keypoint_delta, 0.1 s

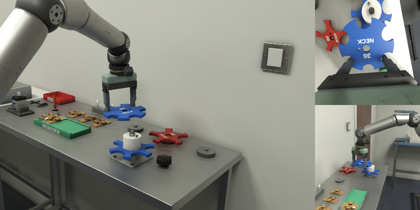R -116 327 1053, 4 100 3, -84 5 -54, 86. Base. Camera 465, 1 29 96, 100 -4 0

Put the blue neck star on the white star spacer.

R515499484501502466495498527 B500500500
